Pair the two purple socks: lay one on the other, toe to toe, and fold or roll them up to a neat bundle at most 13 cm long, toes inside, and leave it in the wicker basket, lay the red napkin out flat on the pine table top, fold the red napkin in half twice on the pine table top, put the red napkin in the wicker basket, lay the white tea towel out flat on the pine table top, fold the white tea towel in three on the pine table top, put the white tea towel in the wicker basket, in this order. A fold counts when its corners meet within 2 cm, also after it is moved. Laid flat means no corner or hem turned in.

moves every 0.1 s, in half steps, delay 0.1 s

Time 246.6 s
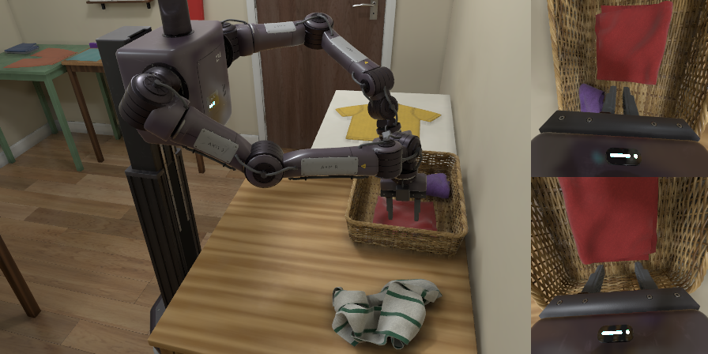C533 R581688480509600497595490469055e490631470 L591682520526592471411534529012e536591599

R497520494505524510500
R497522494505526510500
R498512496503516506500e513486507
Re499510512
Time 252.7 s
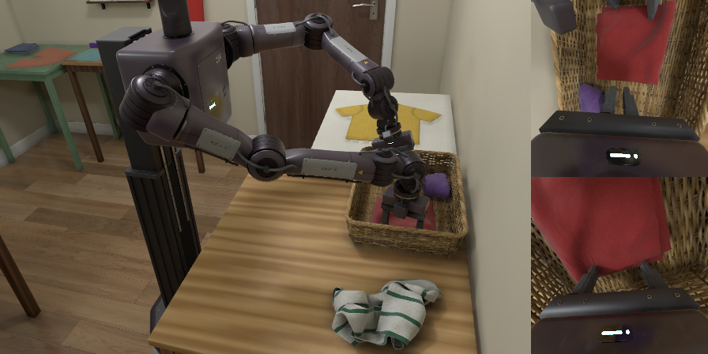C533 R581702479499600501583502444078e491631476 L591682520526592471411534529012e536591599

hold
R492502499502500502500
R492502499502500504496
R492502497
R494502497502500504490
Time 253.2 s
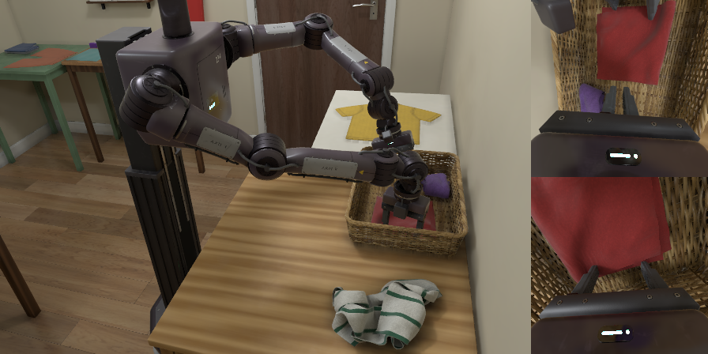C533 R581702480498600502582503444078e492629476 L591682520526592471411534529012e536591599

R495502494502500504490
R494502497500498504493
R494502497
R492502497502500502497
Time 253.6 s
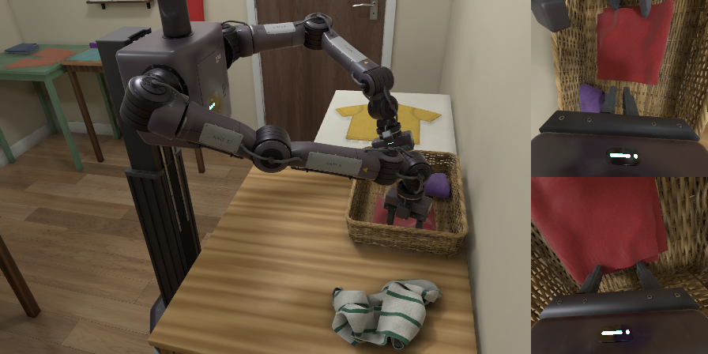C533 R582702479496600502583504444061e495623476 L591682520526592471411534529012e536591599

R489502495
hold
R486500498e504490502
R486500498e506480501
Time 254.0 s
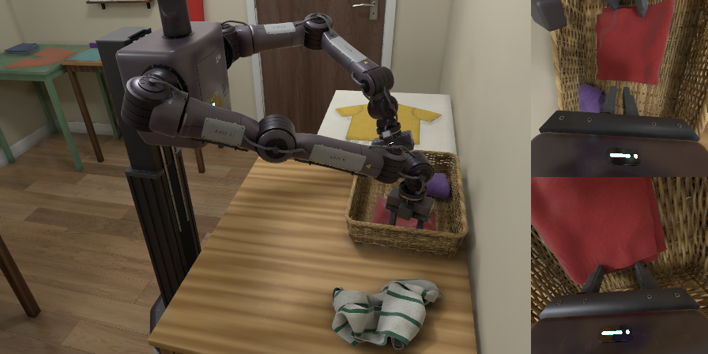C533 R583702478497600503583504444058e498618475 L591682520526592471411534529012e536591599

Re506484499
hold
hold
hold
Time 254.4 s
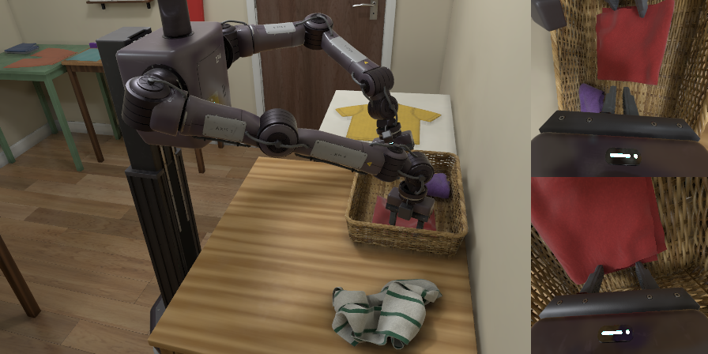C533 R583702478496600503583505444058e499614476 L591682520526592471411534529012e536591599

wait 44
R487502495498500500500e494516499
R489504495498500498500e490528499
R489506495498500496500e486542498
R488506497e481544496
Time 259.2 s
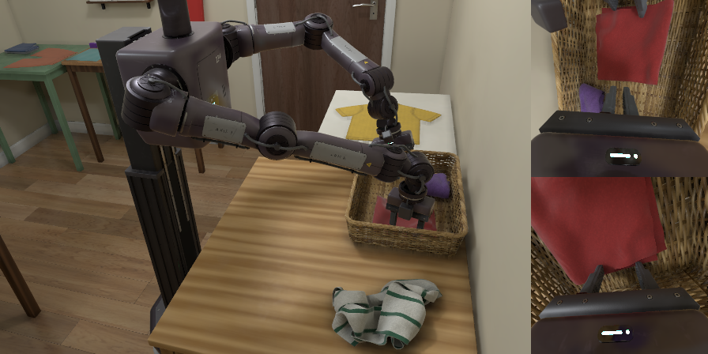C533 R583702478497600502583503444058e498617476 L591682520526592471411534529012e536591599

R486506498498500498500e488530497
R486508498498500500503e490514499
R486508499500500500500
R484508500500500500507
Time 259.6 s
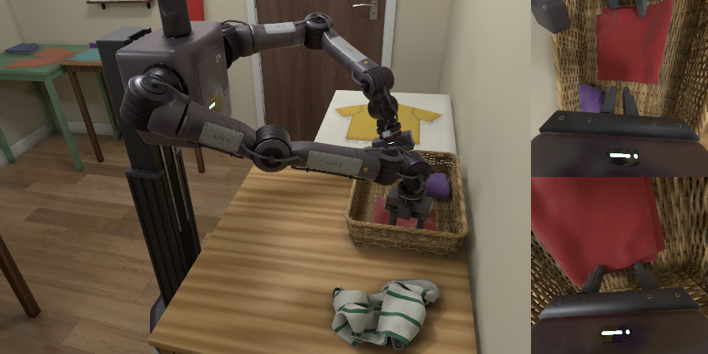C533 R583702478499600500583501444058e495624476 L591682520526592471411534529012e536591599

R484508500
R484508502500500500510
hold
R486508501498500500504
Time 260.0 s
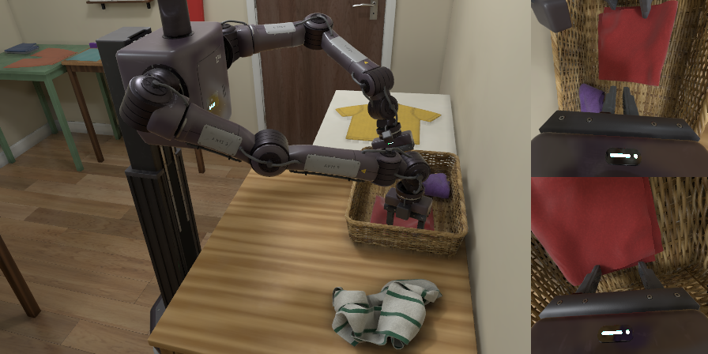C533 R582702478499600501583501444068e493628476 L591682520526592471411534529012e536591599

R486508501
R486508501500500500504
R486508501
R486508501
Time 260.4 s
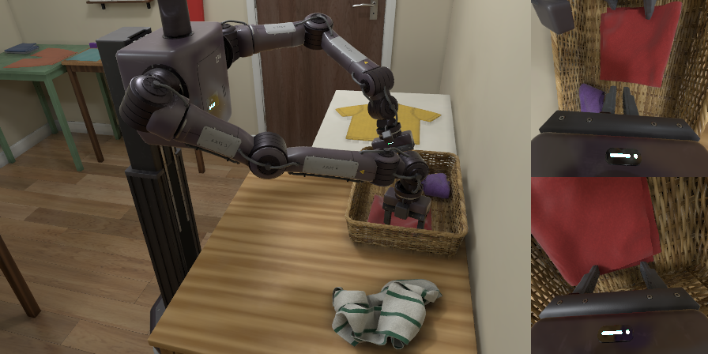C533 R581702479499600501583501444075e492629476 L591682520526592471411534529012e536591599

hold
hold
hold
R490496499
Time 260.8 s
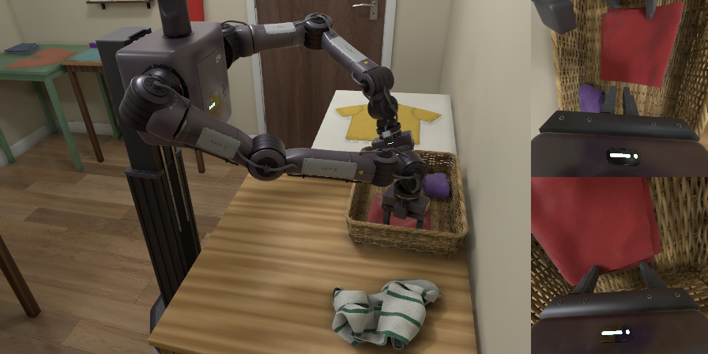C533 R581702479499600501583501444075e492630476 L591682520526592471411534529012e536591599

R492486499498498498490
R498472498497494494500
R504464500497488490467
R508464503494482485500
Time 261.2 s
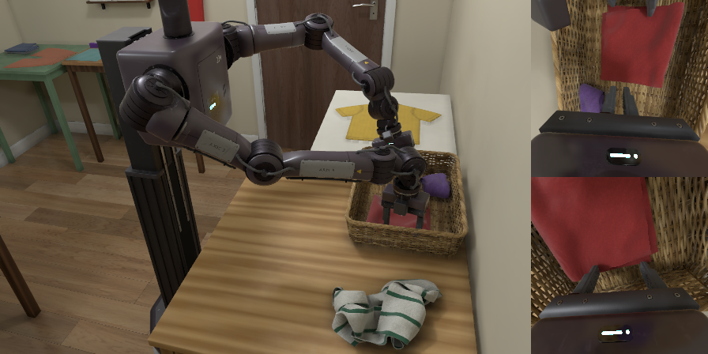C533 R581698479502600500584498446075e490633476 L591682520526592471410534529012e535591599

R515466504494476479460
R516468502493474477467
R516472502494476479473
R512478503496482484500
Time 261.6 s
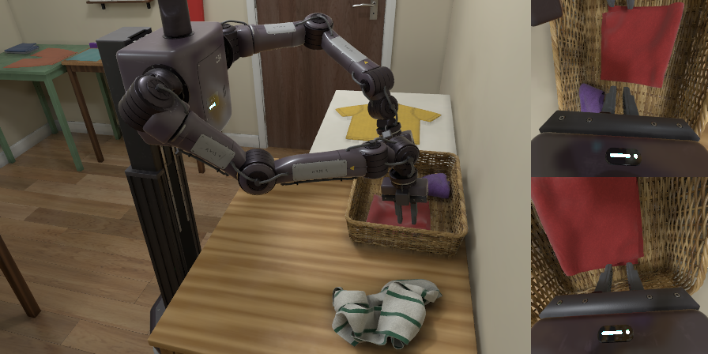C533 R585691480518598496591482463018e485639475 L591682520526592471411534529012e535591600

R506486501497488488500
R500492500
R498496498500498498500
hold
